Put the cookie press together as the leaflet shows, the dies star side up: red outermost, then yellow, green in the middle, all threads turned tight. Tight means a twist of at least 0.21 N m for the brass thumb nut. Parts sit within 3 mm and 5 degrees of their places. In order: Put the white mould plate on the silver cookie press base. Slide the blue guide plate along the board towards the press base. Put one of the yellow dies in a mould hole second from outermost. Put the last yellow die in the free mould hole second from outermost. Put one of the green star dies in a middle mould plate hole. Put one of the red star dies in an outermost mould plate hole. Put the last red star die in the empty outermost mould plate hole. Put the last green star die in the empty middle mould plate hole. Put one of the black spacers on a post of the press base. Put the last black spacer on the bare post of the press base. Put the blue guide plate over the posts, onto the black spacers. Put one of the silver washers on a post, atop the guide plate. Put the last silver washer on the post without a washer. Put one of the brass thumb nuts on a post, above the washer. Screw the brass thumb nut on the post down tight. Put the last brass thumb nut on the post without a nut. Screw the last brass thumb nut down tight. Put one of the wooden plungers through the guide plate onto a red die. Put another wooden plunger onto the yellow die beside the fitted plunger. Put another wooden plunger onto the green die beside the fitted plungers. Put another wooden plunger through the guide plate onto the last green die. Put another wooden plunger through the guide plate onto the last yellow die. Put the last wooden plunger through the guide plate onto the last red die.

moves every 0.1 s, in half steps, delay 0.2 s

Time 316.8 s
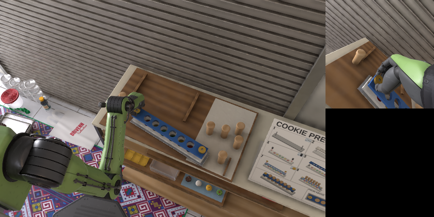C558 R460775420506600498540500592020t512530624i525564625m506566624r490542556e440755331

R503502497510530516500
R503502497512528516500
R503502497512528516500t510520493i497489496
R503502497515528516500
R501502499515526516500
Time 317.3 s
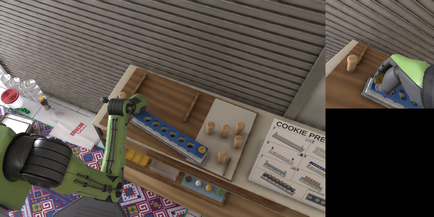C558 R460775420491599508563500578020t512530624i525565625m506566624r489543555e442755328

R500502500510516510500
hold
Rt512520493i498488496
hold
Rt509515496i498491498m499493498
Rt503505499i499497499m500497499
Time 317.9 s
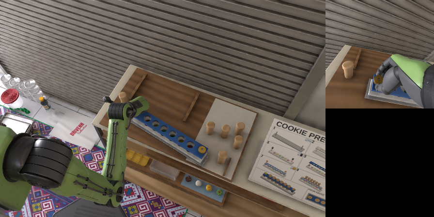C558 R460775419484597518573500568020t512530623i524565625m506566624r489543555e443755324

Rt500499500i500501500m500501500
R499502501t500498500i500502500m500502500
Rt501497500i500503500m500503500
Rt501496500i500504500m500504500
Rt502494500i500504500m500505500r500498504
Rt503495501i500503500m500503501r501497506
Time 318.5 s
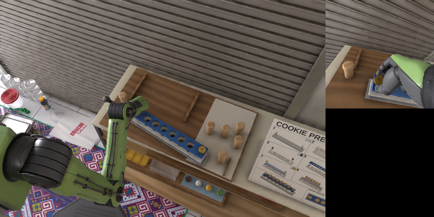C558 R460775419484597518574500568027t511527624i524568626m506569625r489543555e443755324

Rr501498508
hold
Rr500500504
hold
R500502500499498499500r500500502
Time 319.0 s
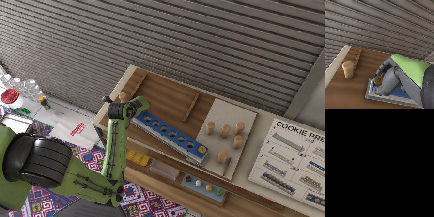C558 R460775419484597518573500568036t514521625i524572626m506573625r490541564e443755325

R497502503489480488500
R496502504479460476500
R494502506478452471500
R494502506481450471500
R494502503484448469500
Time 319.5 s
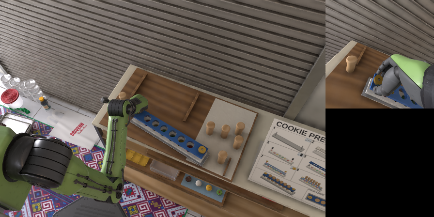C558 R460775419494600506559499581036t514521625i524572626m506573625r490540566e442755327

R493502501488452470500
R494502500493470481500
hold
R499502501
hold
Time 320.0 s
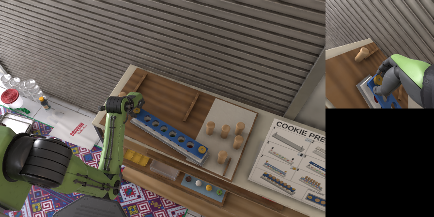C558 R460775419516599496524500597036t514521625i524572626m506573625r490540566e440756331

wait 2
Rt501506500i500494500m500495500
hold
Rt500505500i500494500m500495500
Rt500505500i500494500m500495500
Rt500505500i500494500m500495500
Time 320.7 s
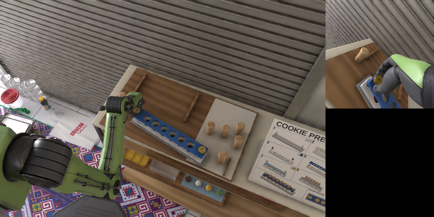C558 R460775420516599496524500597027t515526625i524567626m506568626r490540566e439756331

Rt500501499i500498499m500499499
Rt501510497i499495498m500496498r500500499
Rt502518494i498491497m500492496r500500497
Rt502523492i498488496m500489495
Rt502522493m500489496r500500497
R500502500501506504500r500500497
